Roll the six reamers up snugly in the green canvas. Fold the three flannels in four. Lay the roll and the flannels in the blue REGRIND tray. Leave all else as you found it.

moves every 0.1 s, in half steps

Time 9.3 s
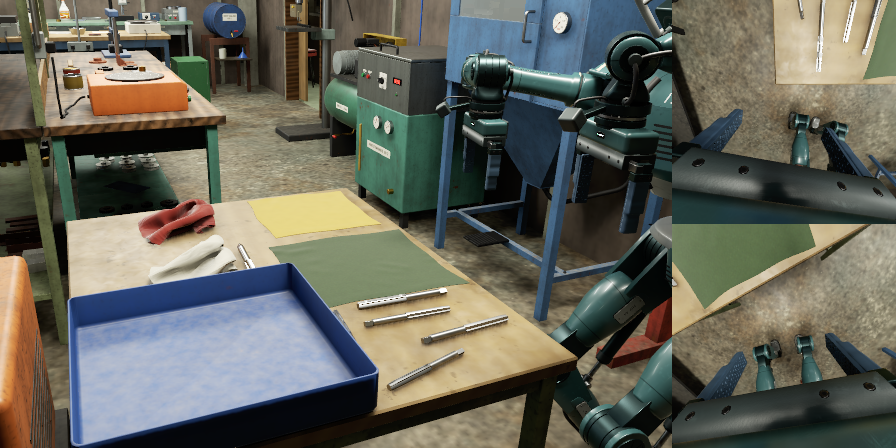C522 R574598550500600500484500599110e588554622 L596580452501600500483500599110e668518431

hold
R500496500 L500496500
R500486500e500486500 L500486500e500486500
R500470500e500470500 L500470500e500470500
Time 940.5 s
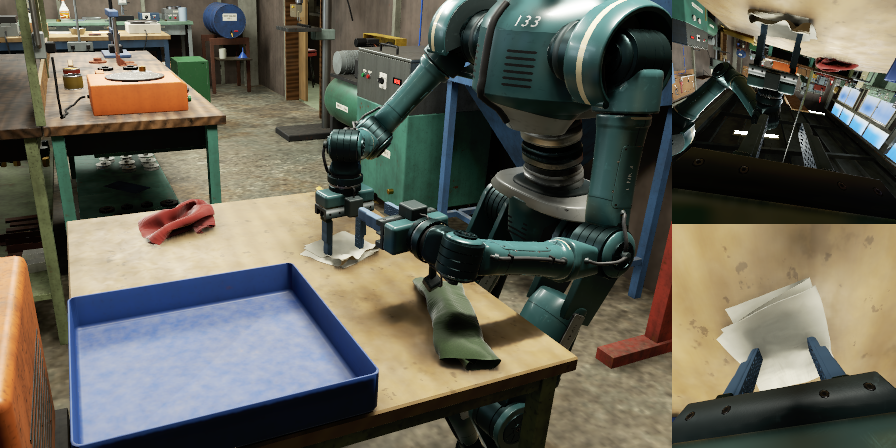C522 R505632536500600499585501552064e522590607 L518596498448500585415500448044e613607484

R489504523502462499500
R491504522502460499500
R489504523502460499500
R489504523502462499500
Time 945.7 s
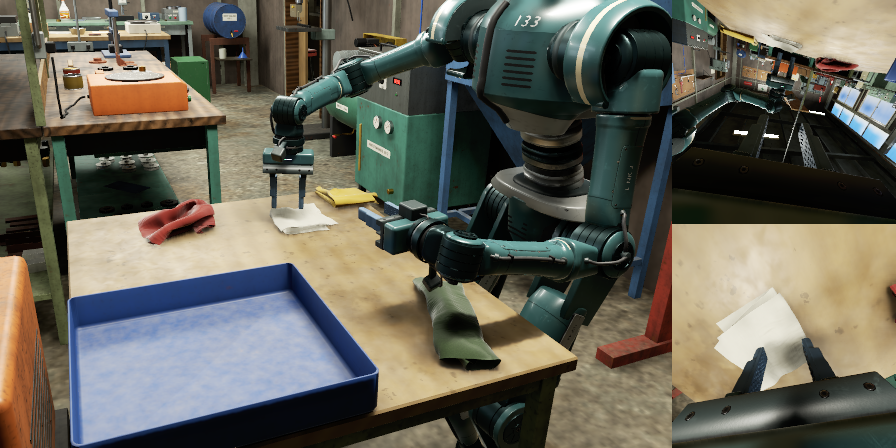C522 R472623576495600497400495500050e512561643 L518596498448500585415500448044e613607484

R458480488495536507500
R458482488495536507500
R458482488495536507500
R458482488493536508500
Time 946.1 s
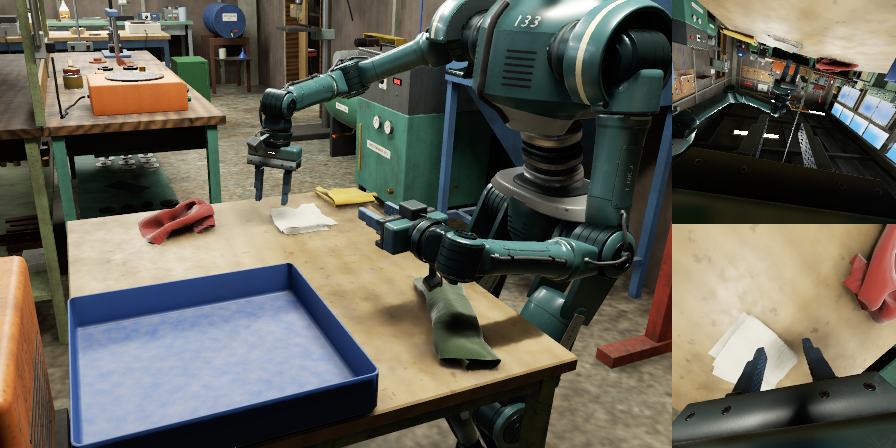C522 R465620573490599494403492523050e510561639 L518596498448500585415500448044e613607484

R456482488493536508500
R455486487493534508500
R453492486493534508500
R451494487490534507500
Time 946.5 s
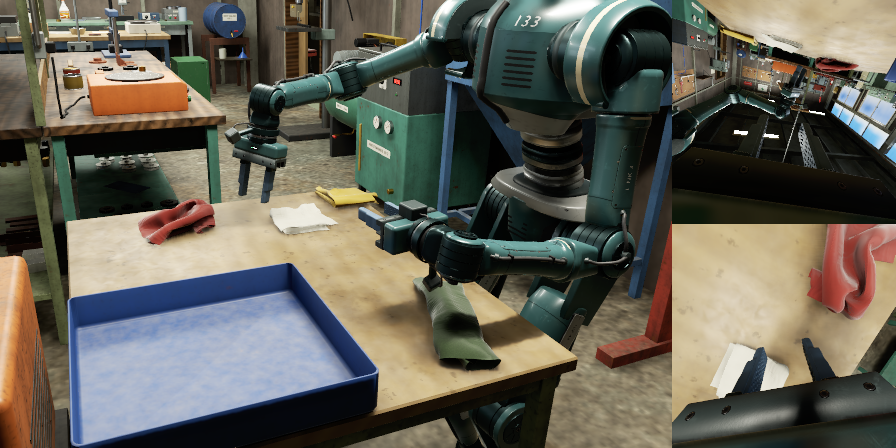C522 R454616570482598492415489551050e508562635 L518596498448500585415500448044e613607484

R449496488487534506500
R448500486486534507500
R448500486487534509500
R448500486488534508500
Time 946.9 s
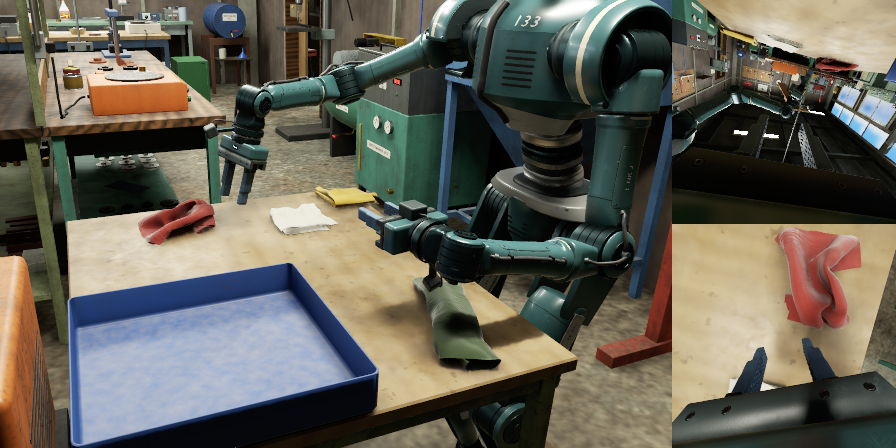C522 R442616567475596488431491572050e506564630 L518596498448500585415500448044e613607484

R448498486488534508500
R451500487487532506500
R458500488487528506500
R466500490492522506500e493496481
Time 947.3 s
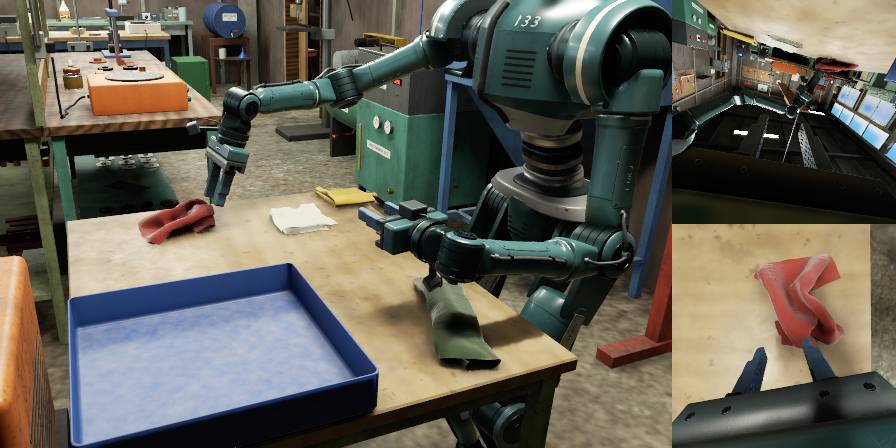C522 R434616565469594486447495585050e505565624 L518596498448500585415500448044e613607484

R477498494496514504500
R487498497496508502500
L500500500
hold
hold
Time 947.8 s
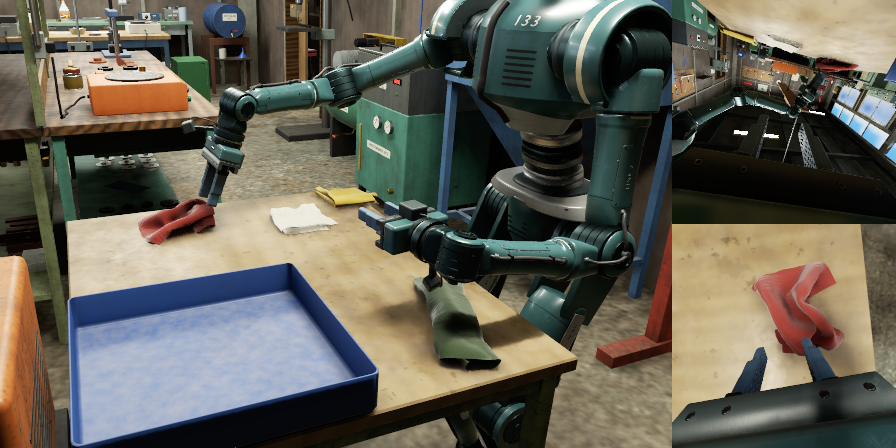C522 R430616564466593485454497589050e504564622 L518596498448500585415500448044e613607484

R500502504501498502504
R500504509503496501500
R501506520504492503500
R501510529505486502500
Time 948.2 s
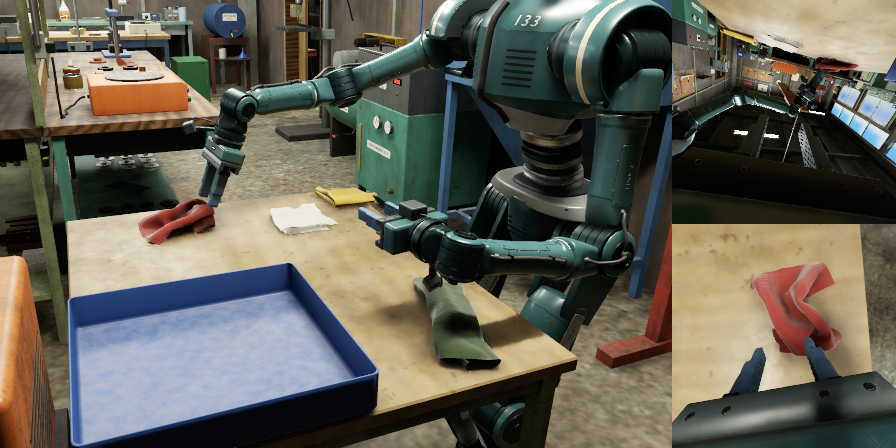C522 R430616565466593486452496587054e505564624 L518596498448500585415500448044e613607484

R500516536505484502500
R498520532505484502500
R496528522504486503500
R492536511504490503500
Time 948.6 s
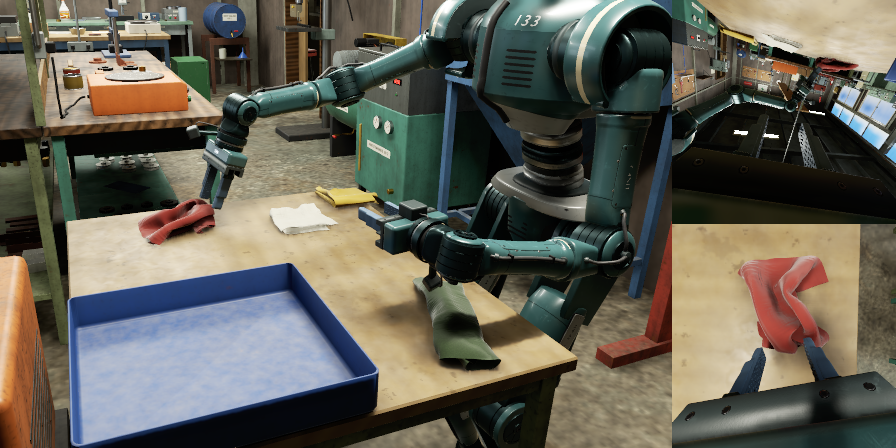C522 R430620572466593486442491581054e506565628 L518596498448500585415500448044e613607484

R490540503503494501500
R492538497
R495526498501498502500
R497514499
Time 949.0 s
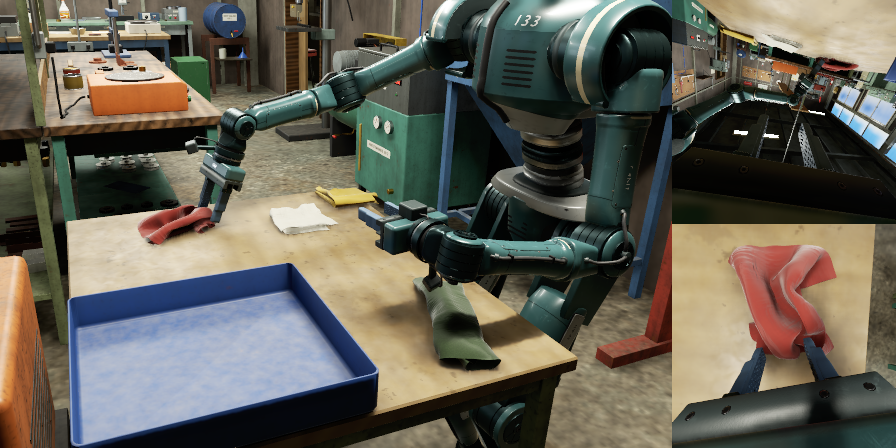C522 R428628572466593486439490579054e506567625 L518596498448500585415500448044e613607484

hold
R500502500
hold
hold
R500500500500500500495
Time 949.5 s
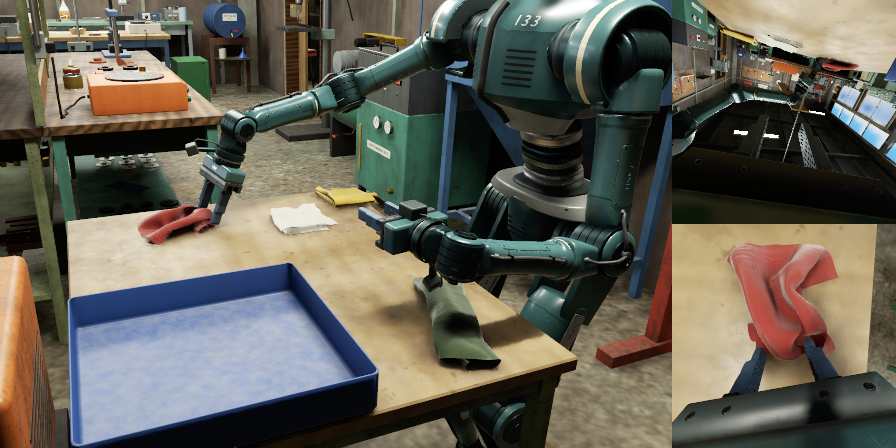C522 R428629572465593486439489578054e506567624 L518596498448500585415500448044e613607484

hold
R500500500500500500495
hold
R500500500500500500495
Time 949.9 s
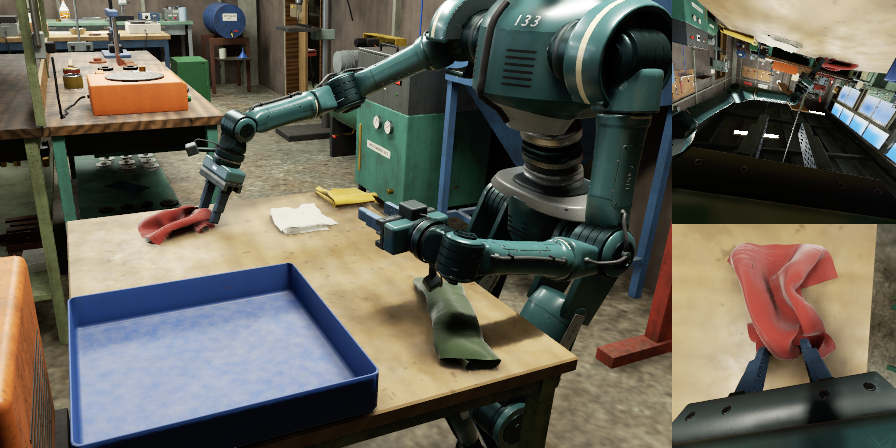C522 R428629572465593486439489578044e506567624 L518596498448500585415500448044e613607484

hold
R500500500500500500495
hold
R500500500499500498495
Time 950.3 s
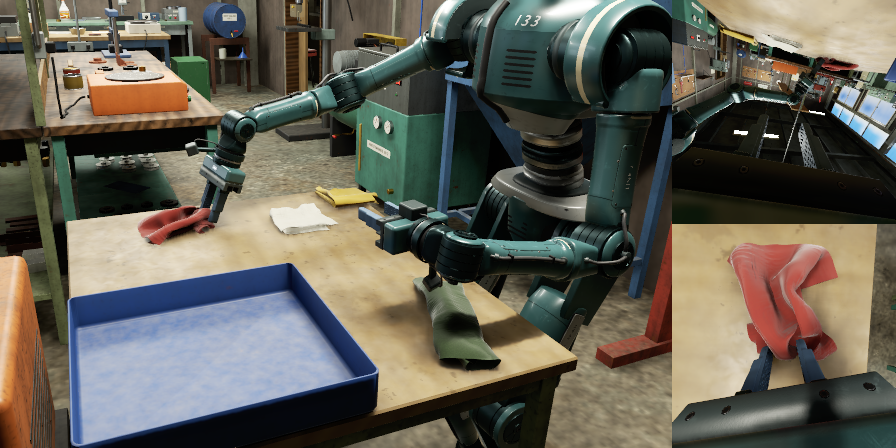C522 R428629572465593486439489578034e506567624 L518596498448500585415500448044e613607484

hold
R500500500500500500495
hold
R500500500500500500495
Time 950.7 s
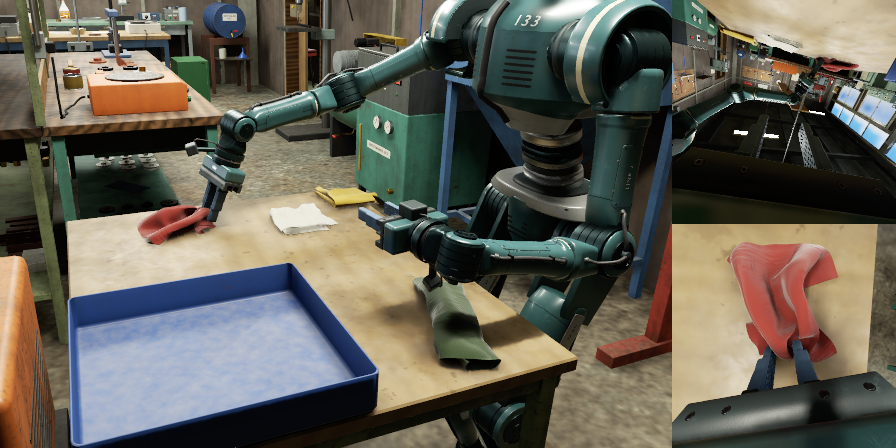C522 R428629572465593486439489578025e506567624 L518596498448500585415500448044e613607484

hold
R500500500500500500495
hold
R500500500500500500495
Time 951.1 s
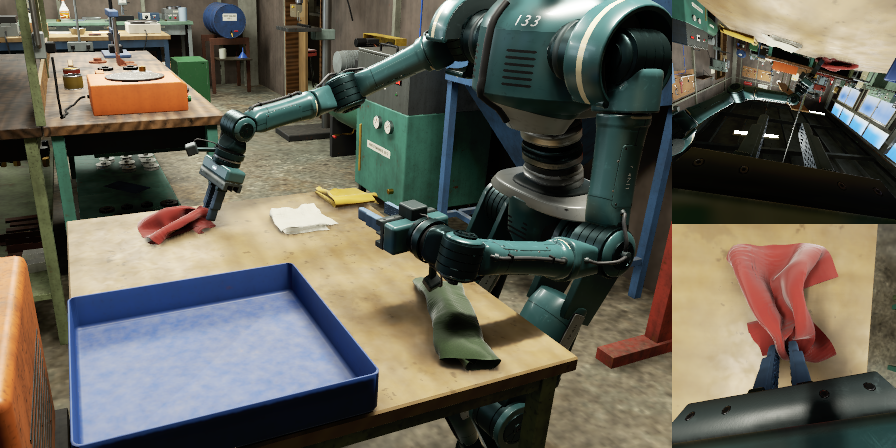C522 R428629572465593486439489578015e506567624 L518596498448500585415500448044e613607484

hold
R500500500500500500497
hold
R500500500500500500497
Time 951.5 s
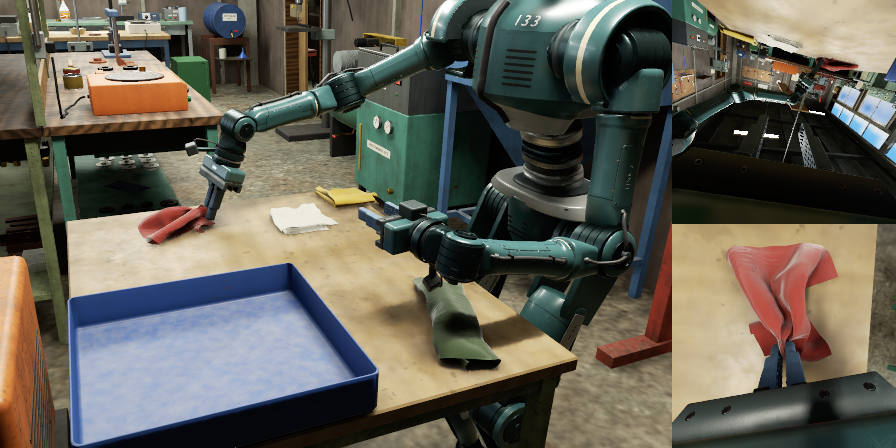C522 R428629572465593486439489578007e506567624 L518596498448500585415500448044e613607484

hold
R500502500
hold
R497502499
R497502499500500500505
hold
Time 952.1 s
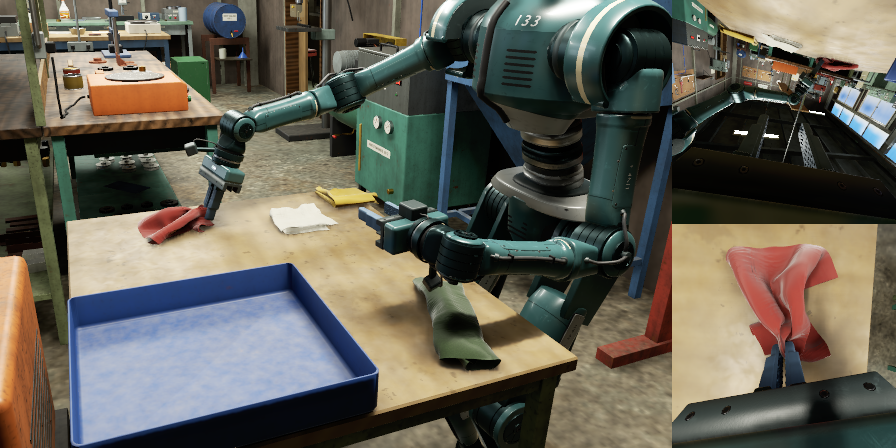C522 R428629572465593485439489578006e506567624 L518596498448500585415500448044e613607484

R499504498
hold
R497504499
R497504499499500498500
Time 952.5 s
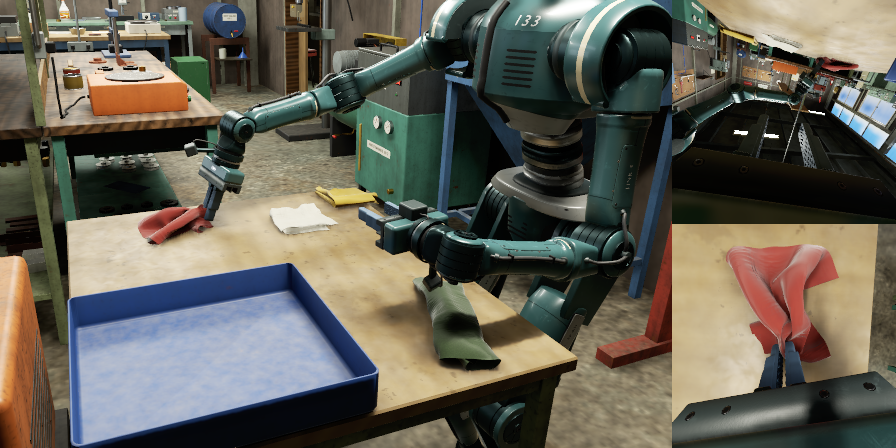C522 R427629572465593486439489578006e506567624 L518596498448500585415500448044e613607484

hold
hold
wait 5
R502500499
R502496499
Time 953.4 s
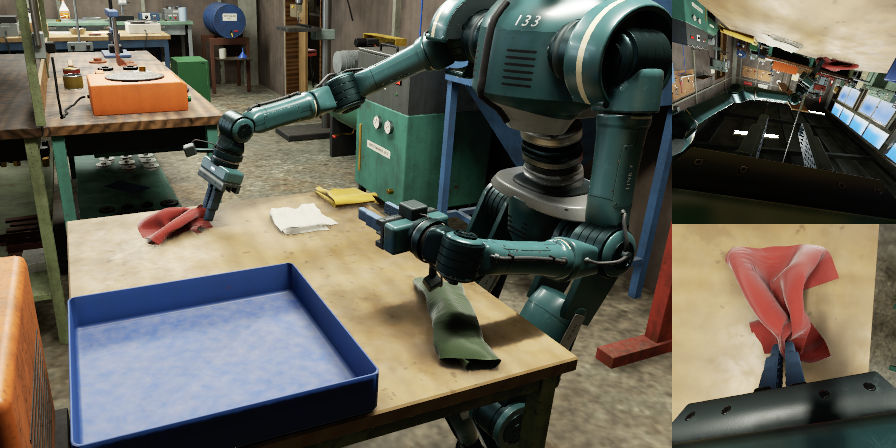C522 R427629572466593485439490578006e506567623 L518596498448500585415500448044e613607484

R503486496498500501500
R504470494496502500500
R507452492493502499500
R508438489491502500500
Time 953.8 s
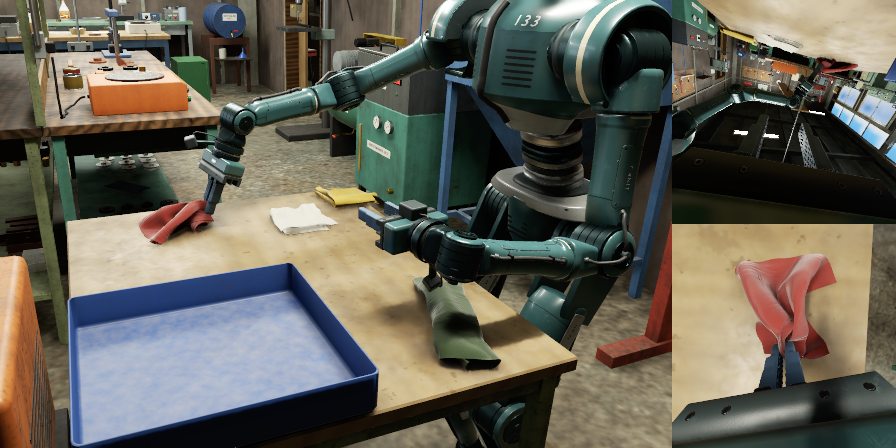C522 R428623571466592483439492579006e506566626 L518596498448500585415500448044e613607484

R512428485488504499500
R517422480487506497500
R521422476486506498500e495476521
R523424470483506497500
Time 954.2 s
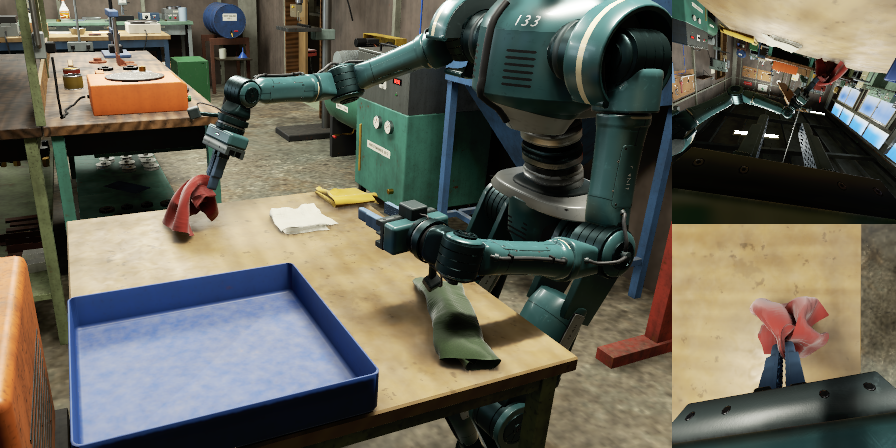C522 R432607567465591476442500582006e506562631 L518596498448500585415500448044e613607484

R525428470482504496500
R526428467481504494500
R528428466481506494500
R528428466482506496500
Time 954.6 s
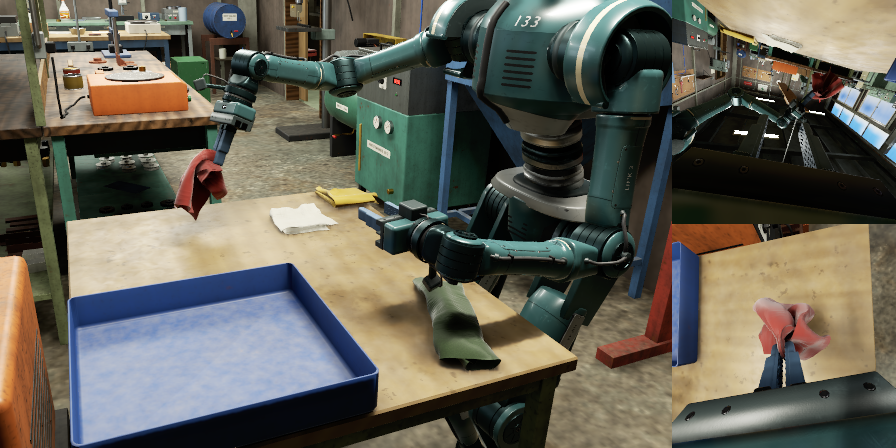C522 R438592560468588465446513583006e505559633 L518596498448500585415500448044e613607484

R528428466482506496500
R529430465481506494500
R533432463483506493500
R538434463483506493500
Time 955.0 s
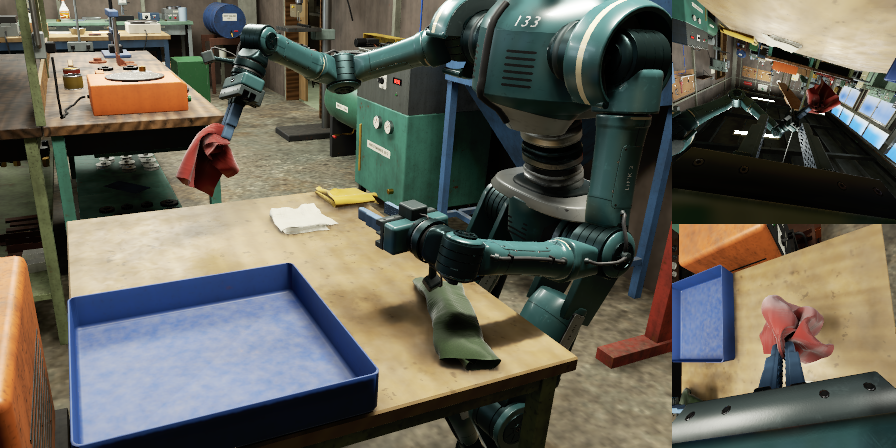C522 R444577553469584455450526583006e504557632 L518596498448500585415500448044e613607484

R542438463482504491500
R545440464482504491500
R546442463482504491500
R548442462482504491500
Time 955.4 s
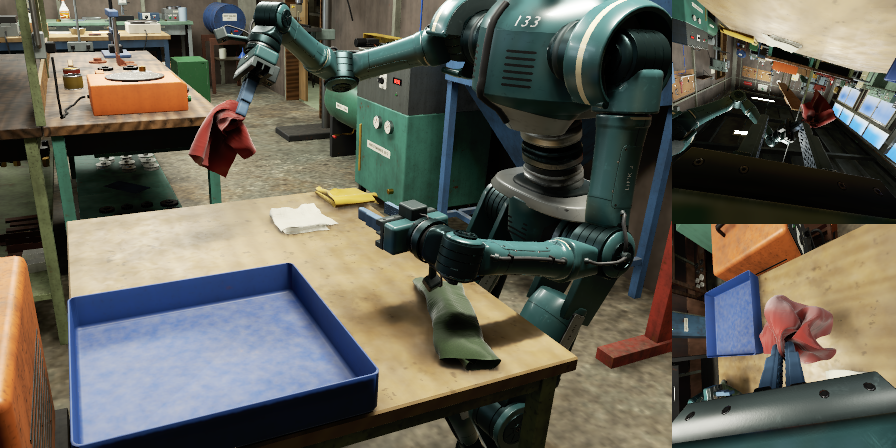C522 R454564545472579446455540580006e503556631 L518596498448500585415500448044e613607484

R549442464484504490500
R550444466484504490500e493488490
R551448468484504490500
R550454470484502490500
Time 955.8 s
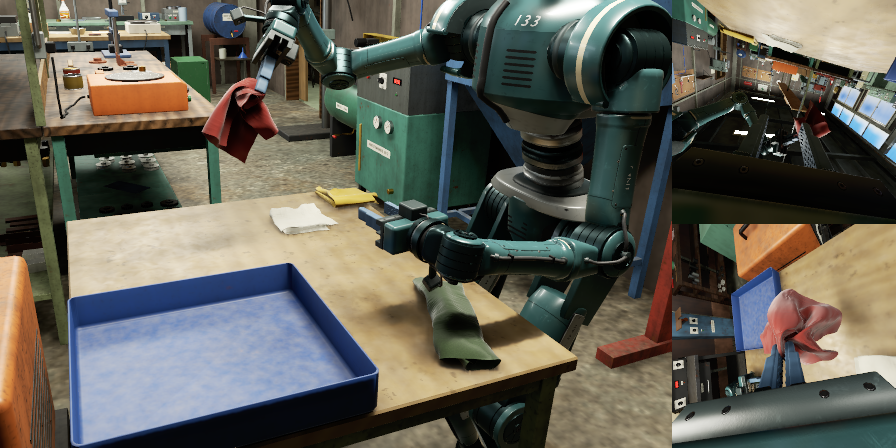C522 R465552538476574437461552576006e502554629 L518596498448500585415500448044e613607484

R551464477487502491500
R551474481489502492500
R552480487492500493500
R554484491492500493500
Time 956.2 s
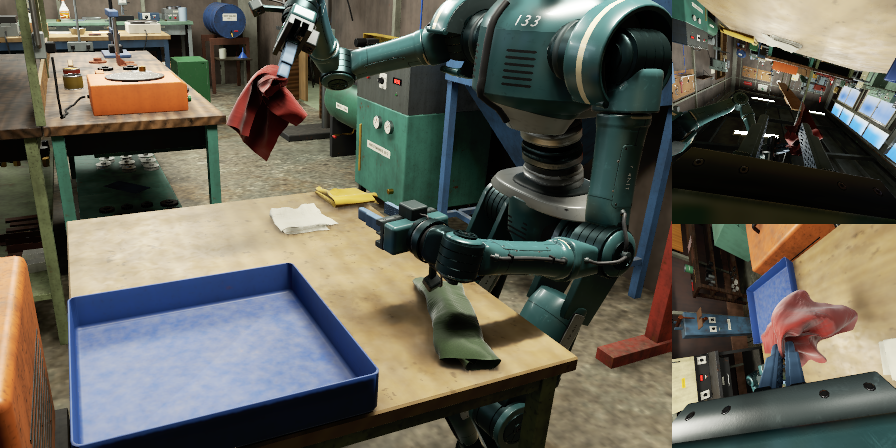C522 R476545533480570432465560572006e502554628 L518596498448500585415500448044e613607484

R554486491492500493500
R554488491494500492500
R554486491494498492500
R552486492492500493500
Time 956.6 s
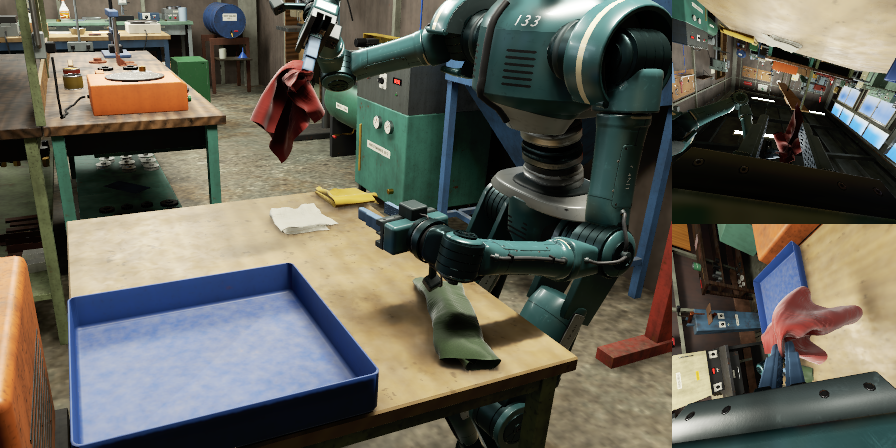C522 R488543532483567428469566569006e502555628 L518596498448500585415500448044e613607484

R548488494493500495500
R544490494495500494500
R535492494496500496500
R522494495496500497500
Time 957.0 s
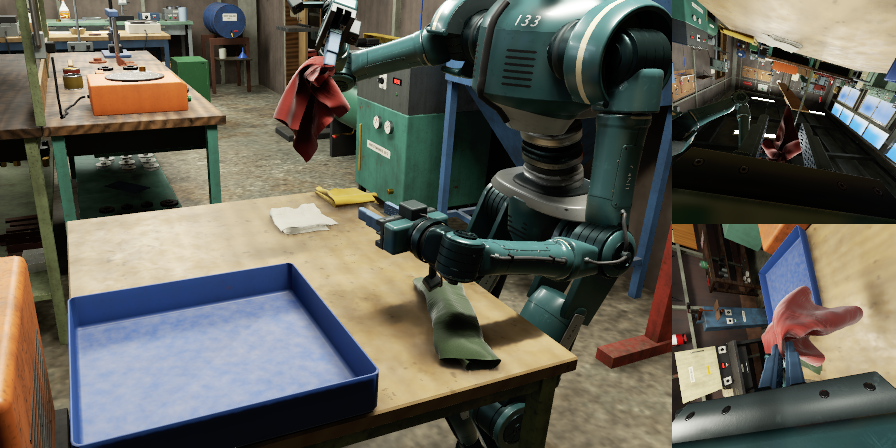C522 R497540530486565425472570566006e502555627 L518596498448500585415500448044e613607484

R513496498
R506498499499498498500
hold
hold
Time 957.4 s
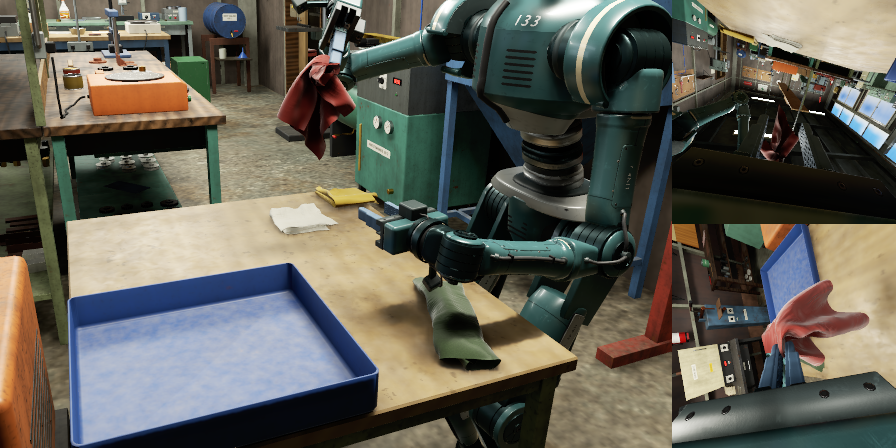C522 R499540530487564425472571565006e502555627 L518596498448500585415500448044e613607484

hold
hold
hold
hold
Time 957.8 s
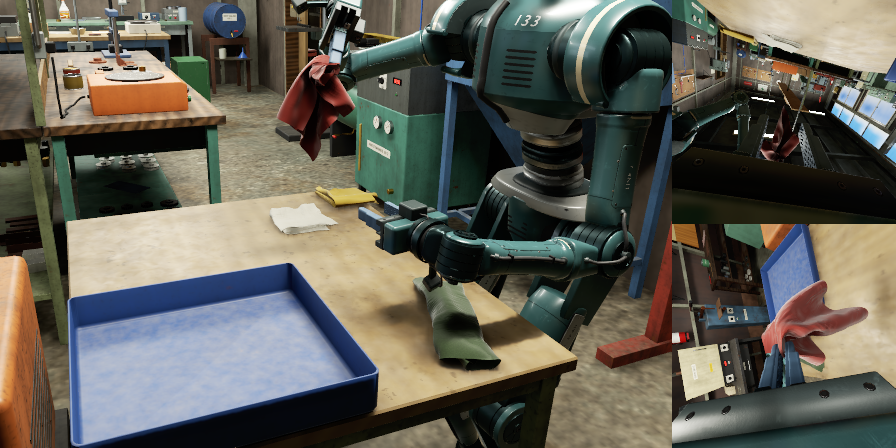C522 R499540530487564425472571565006e502555627 L518596498448500585415500448044e613607484

hold
hold
hold
hold
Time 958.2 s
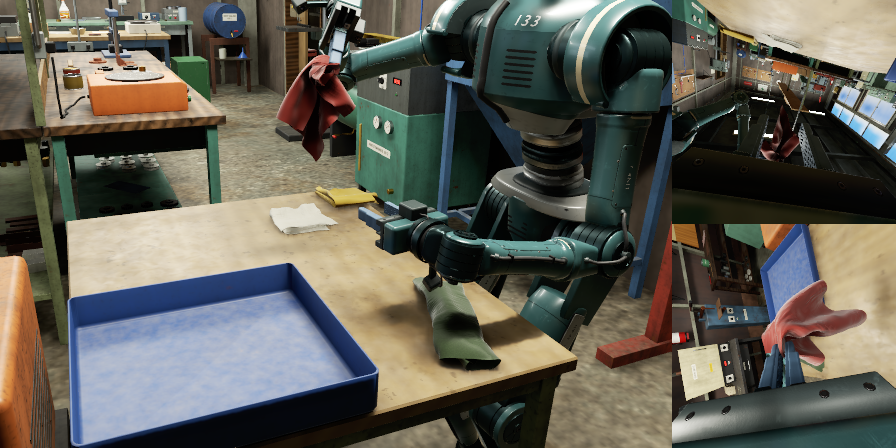C522 R499540530487564425472571565006e502555627 L518596498448500585415500448044e613607484

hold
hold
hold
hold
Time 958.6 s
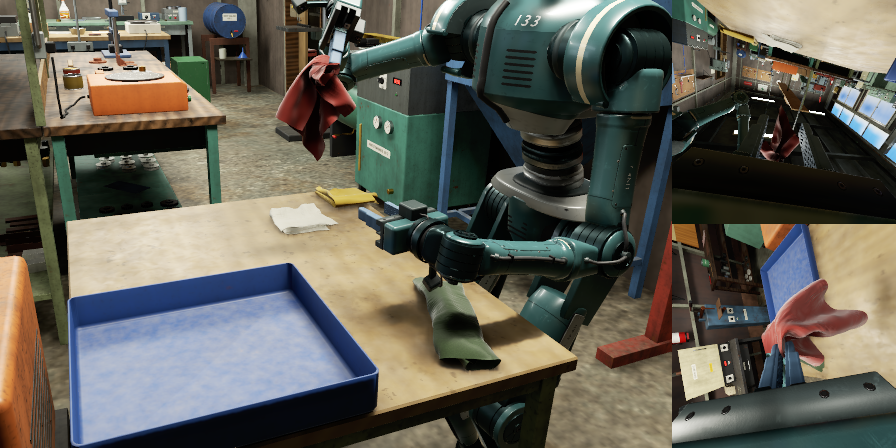C522 R499540530487564425472571565006e502555627 L518596498448500585415500448044e613607484

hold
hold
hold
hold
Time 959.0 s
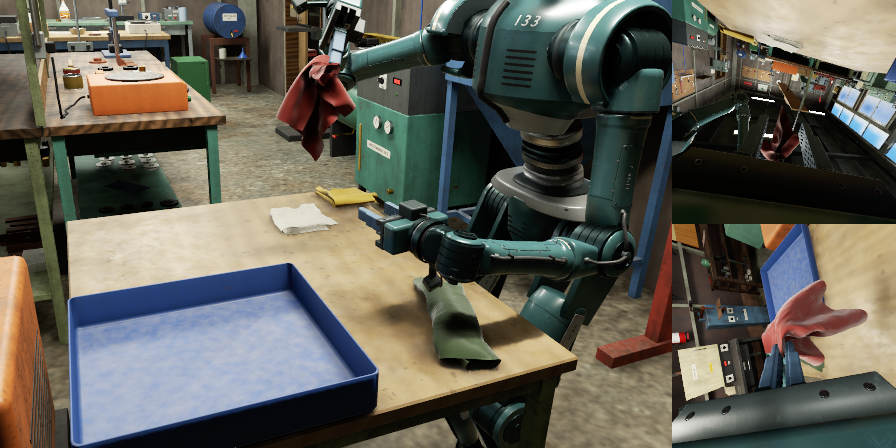C522 R499540530487564425472571565006e502555627 L518596498448500585415500448044e613607484

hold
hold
L499498503
L495496507
L487488518500504500500
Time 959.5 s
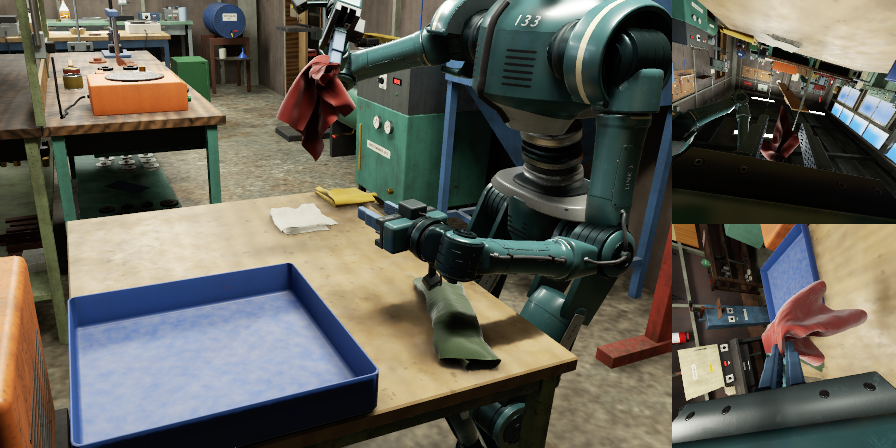C522 R499540530487564425472570565006e502555627 L517595498448500585415500448044e613607484

L479480530500506500500
L473474540500506500500
L468468547500508500500
L465466551498508501500
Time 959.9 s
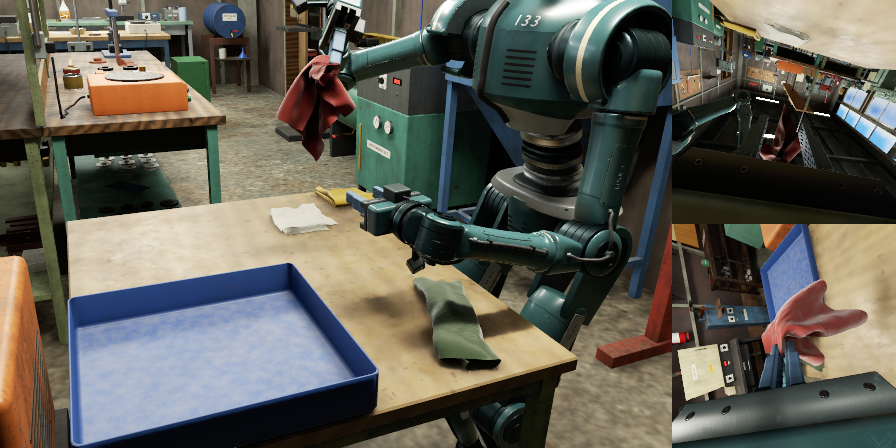C522 R499540530487564425472570565006e502555627 L512590506452500588412500452044e606607485

L463466552500508500500
L463466552500508500500
R502498499 L465466551500508500500
L471470544500508500500
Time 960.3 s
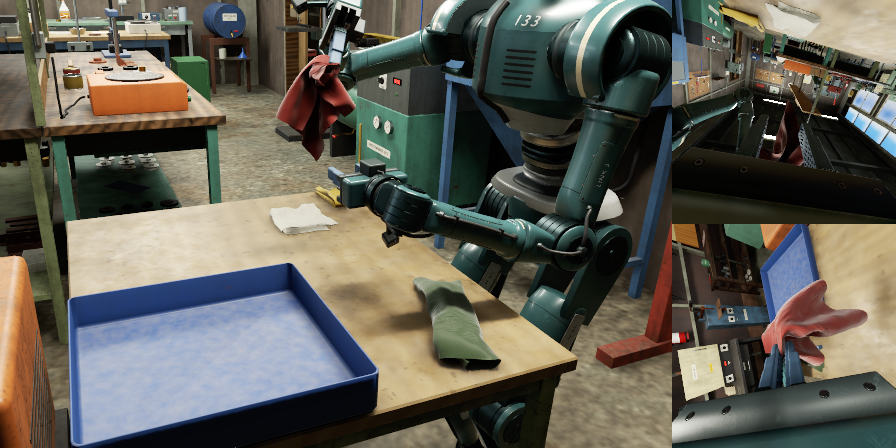C522 R499540530487564425472571565006e502555627 L504583517458500591409500458044e597605487

R500500500 L475476535500506500500
L484486521
L493492513
L497498504500500500500
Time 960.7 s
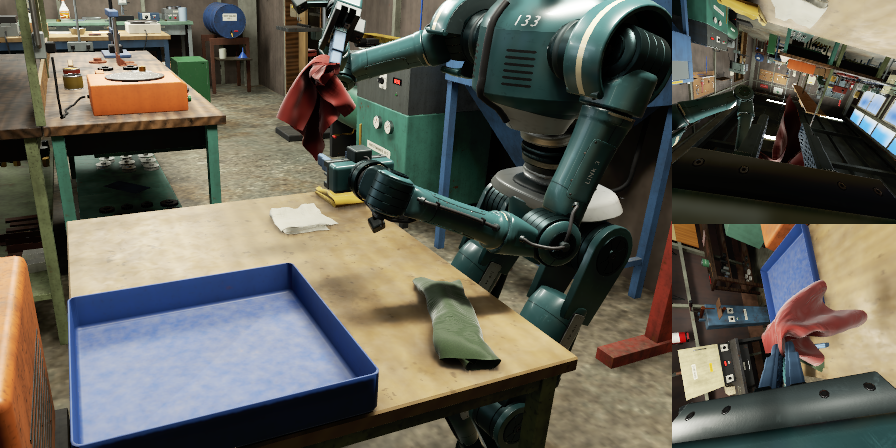C522 R499540530487564425472571565006e502555627 L500580523460500592408500460044e592604488

hold
hold
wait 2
R500500500500502500500
R499500498500504500500
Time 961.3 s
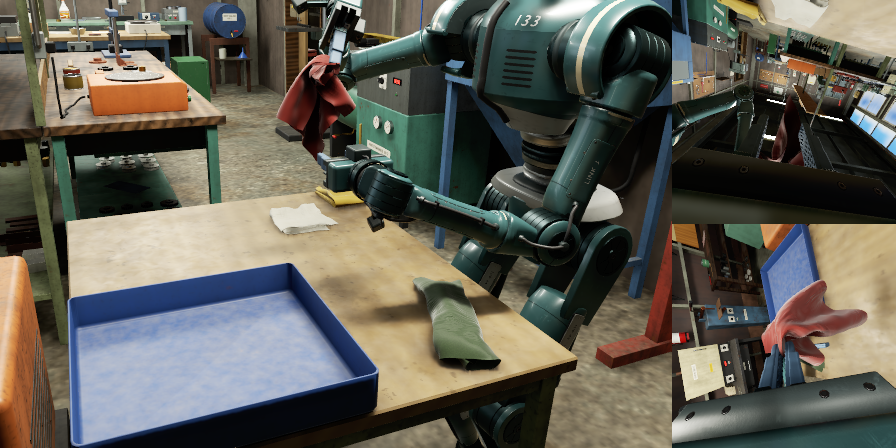C522 R499540530487564425472571565006e502555627 L500579523460500592408500460044e591603488

R498500496500506500500 L500502500500498500500
R497500495500510500500 L500502500500496500500
R496498493498512501500 L500502500500496500500
R496500491500516500500 L499502498500494500500
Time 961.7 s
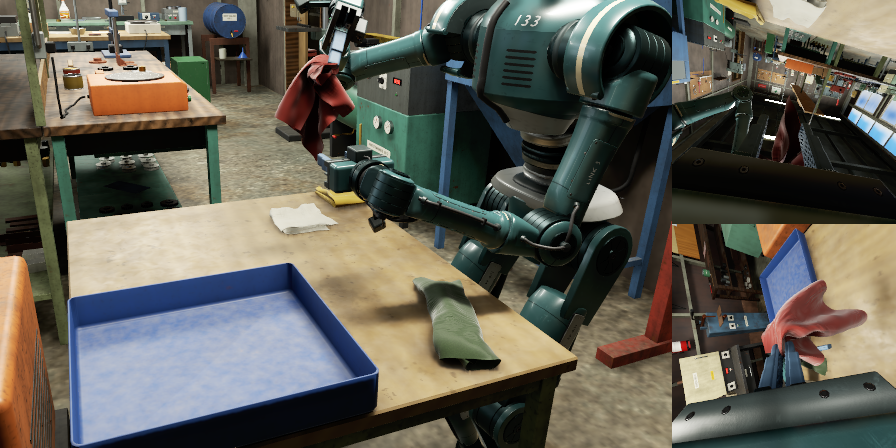C522 R498540529481564425476571567006e501554625 L500580523459500591409500459044e592604488

R493500490500518500500 L499502498500494500500
R494500487500518500500 L497502499500494500500
R494500487500520500500 L497502499500492500500
R492500488500520500500 L499504498500492500500
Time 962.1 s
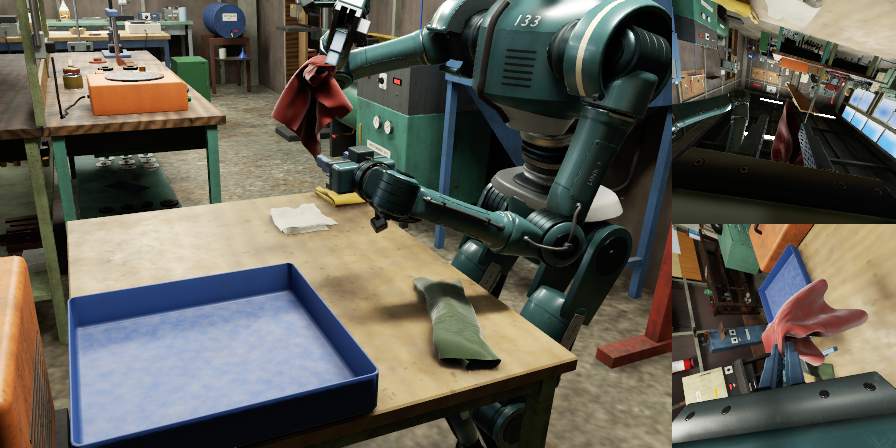C522 R497540527472564429486571569006e499553621 L500580522454500589411500454044e594605490

R493500490500520500500 L499504498500494500500
R493500490500520500500 L497502499501494502500
R495500489500518500500 L497502499500494500500
R495498489500516500500 L500504500500494500500
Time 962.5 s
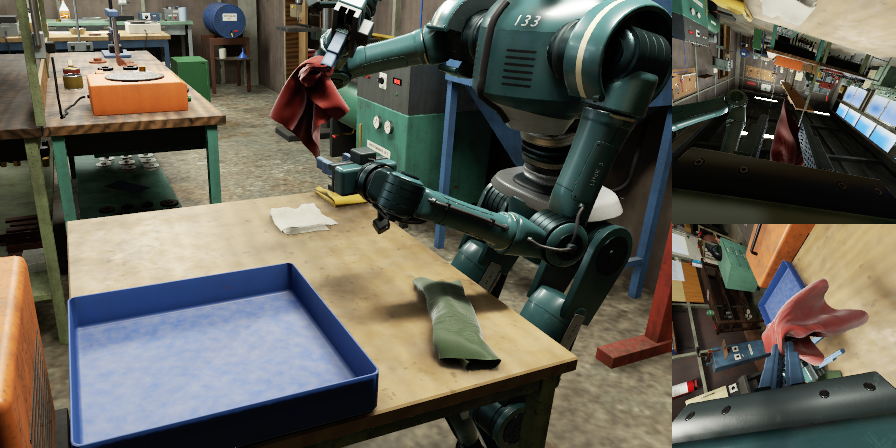C522 R495540525463564433495571571006e498552616 L499581522450500587413500450044e596605491

R496500491500514500500 L500504500500494500500
R496500496500510500500
R496500497500508500500 L499500498500498500500
hold
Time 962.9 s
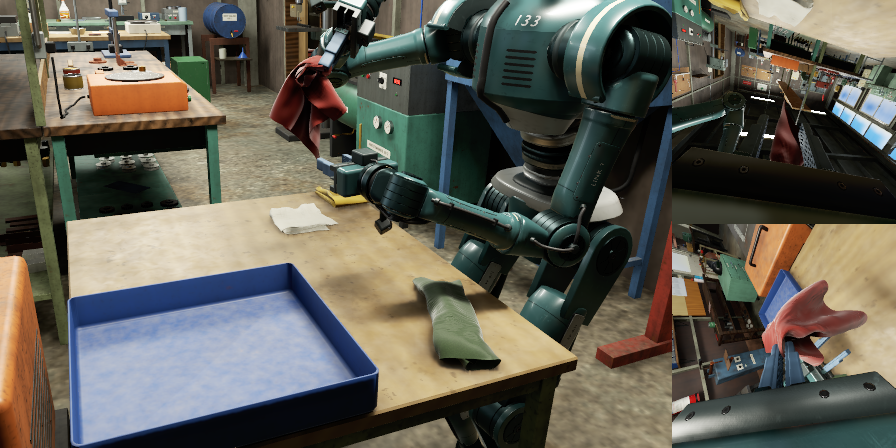C522 R494540523457564437502571571006e497551613 L499581522447500585415500447044e597606492

L500500500
hold
R500500500
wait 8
L498500501
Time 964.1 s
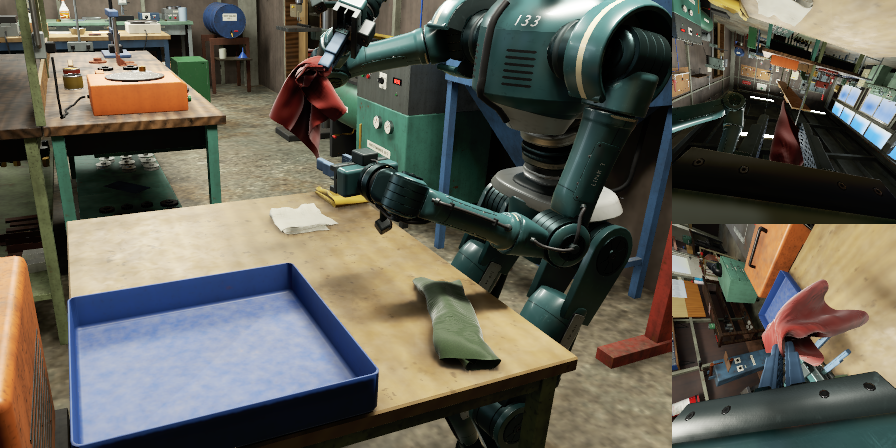C522 R494540523456564437502571571006e497551612 L499581522447500585415500447044e597606492

L497500504
L495500512
L491500518500502500500
L488500524500504500500
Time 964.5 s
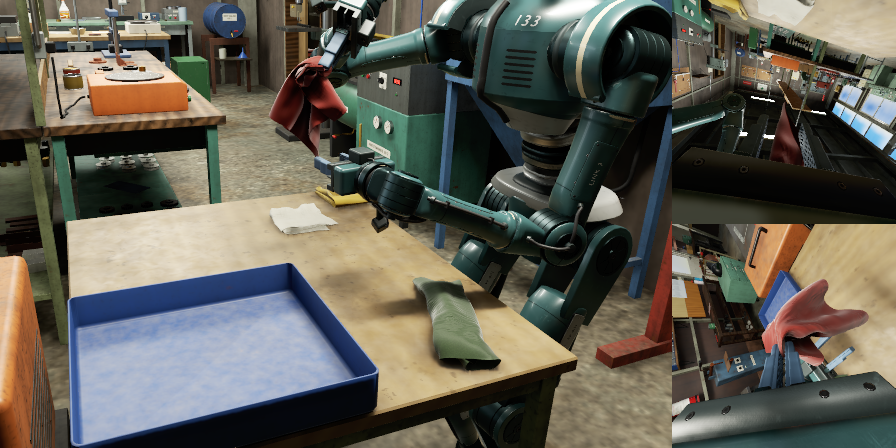C522 R494540523456564437502571571006e497551612 L498581525448500585415500448044e596606493

L485500528500504500500e479496517
L484500530500504500500e481496516
L482500531500504500500e482496500
L481500530e484494486
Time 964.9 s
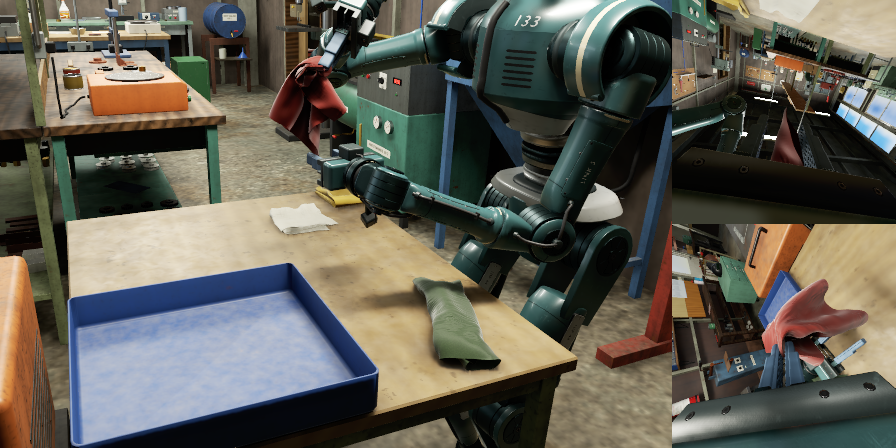C522 R494540523456564437502571571006e497551612 L494581531451500587413500451044e592605495

L485502528500504500500e485494492
L488500526e486494503
L488500521500502500500
L493500513
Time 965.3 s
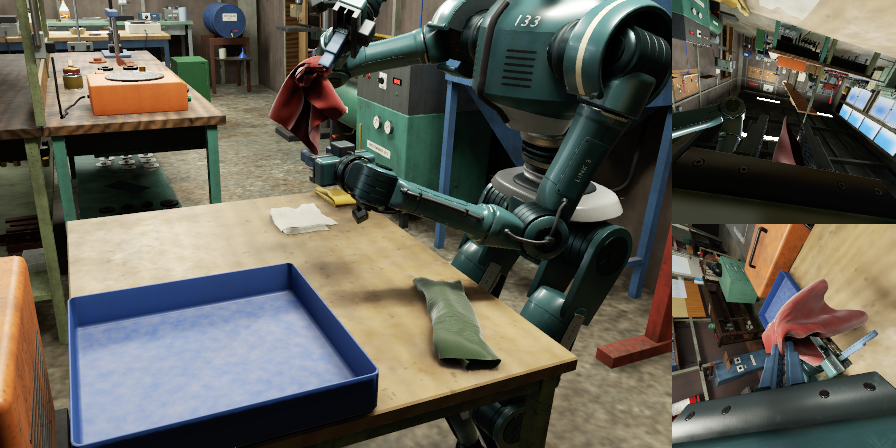C522 R494540523456564437502571571006e497551612 L491582536452500588412500452044e589603494

L496500506
hold
hold
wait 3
L500500500500502500495
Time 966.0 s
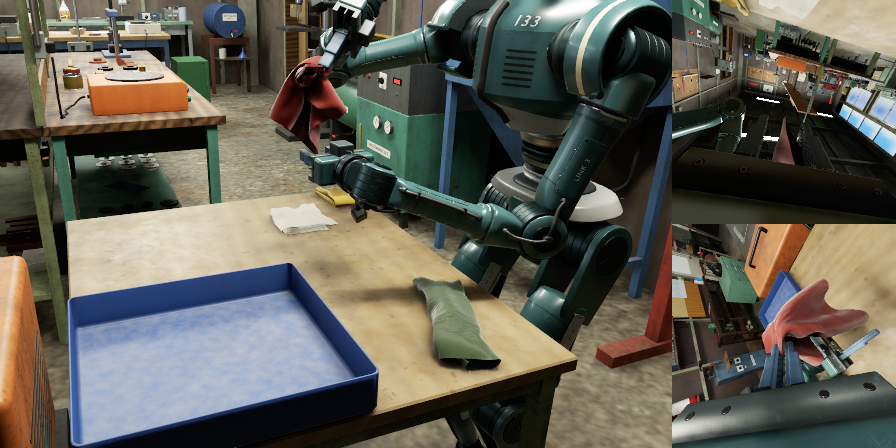C522 R494540523456564437502571571006e497551612 L491582537452500588412500452044e589603495

hold
L500500500500500500495
L500500500500500500495
L500500500500500500495
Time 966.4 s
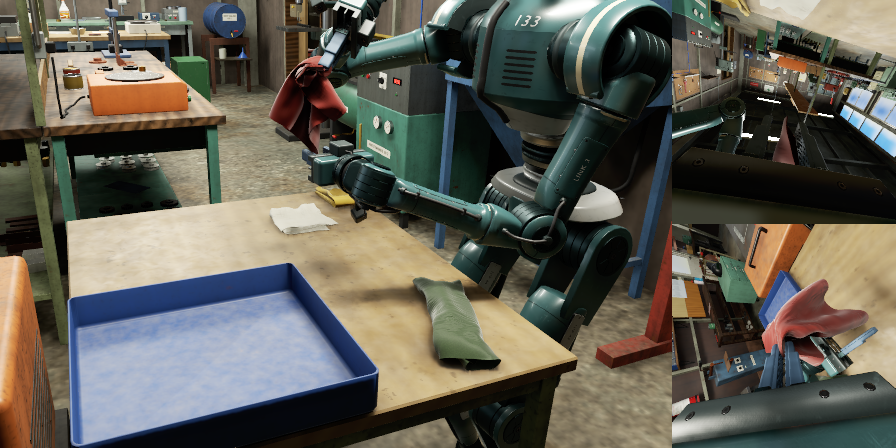C522 R494540523456564437502571571006e497551612 L491582537453500588412500453032e588603494

L500500500500500500495
L500500500500500500495
L500500500500500500495
L500500500500500500495
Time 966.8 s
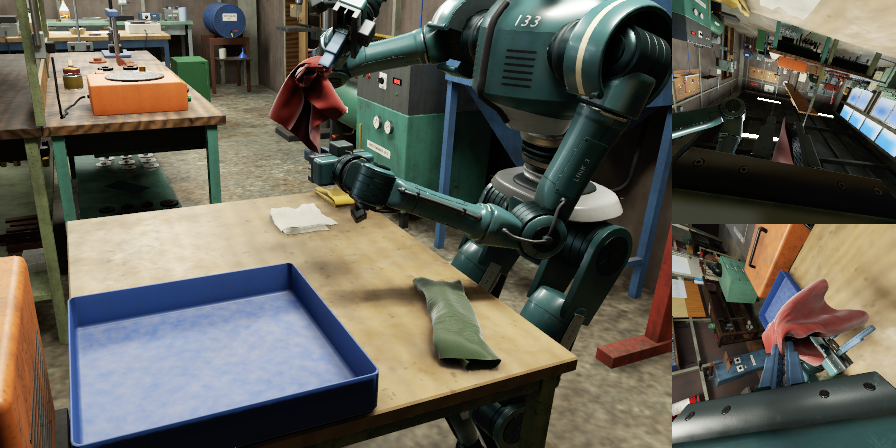C522 R494540523456564437502571571006e497551612 L491582537453500588412500453022e588603494

L500500500500500500495
L500500500500500500495
L500500500500500500495
L500500500500500500495
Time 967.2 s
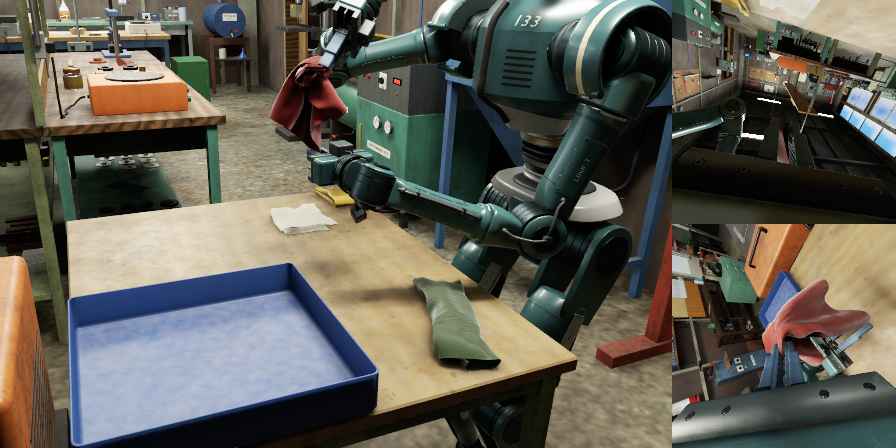C522 R494540523456564437502571571006e497551612 L491582537453500588412500453012e588603494

L500500500500500500496
L500500500500500500497
L500500500500500500497
hold
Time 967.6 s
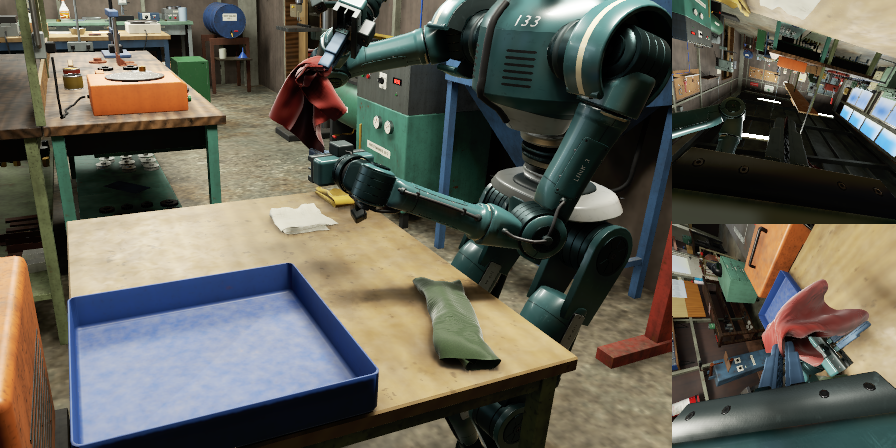C522 R494540523456564437502571571006e497551612 L491582537453500588412500453003e588603494

L500500500500500500497
hold
hold
hold
hold
L500500500500500500504
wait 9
L501500497499500503500
R499500503 L504498494496500506500
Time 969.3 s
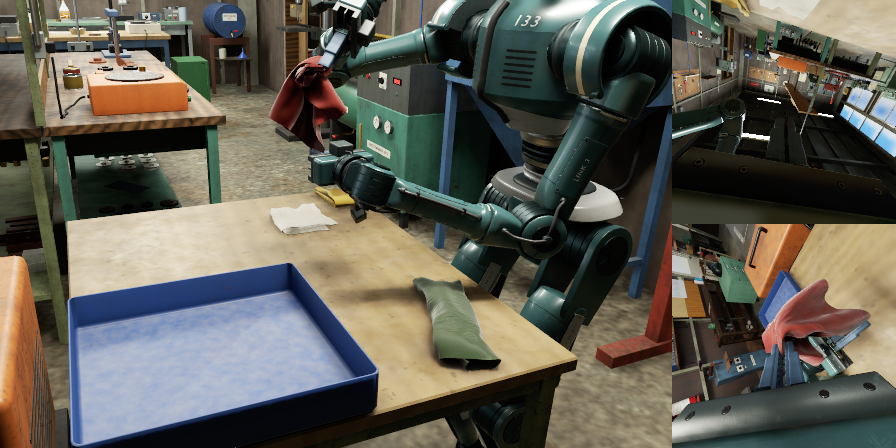C522 R494540523456564437502571571006e497551612 L491582537453500588412500453002e589603494

R497502508 L508492485490500516500
R496502513 L512488476484502526500
R493502517 L517484467478502536500
R490504521 L521480461472502543500
